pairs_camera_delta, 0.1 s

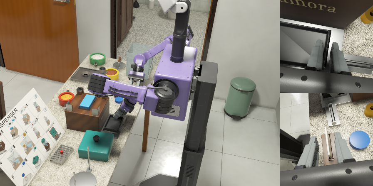R -42 -12 1968, -22 94 -25, -97 -18 17, 34. L -133 127 1844, -57 60 56, 22 -55 81, 19. Base. Camera 1206, 5 -82 -57

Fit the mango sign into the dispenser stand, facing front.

R: position x=-4 y=+16 z=-4 rotation rx=+0.0 ry=+0.1 rz=+0.1 | L: position x=+14 y=-17 z=-16 | base forward=+0 left=+0 turn_left=+0.0
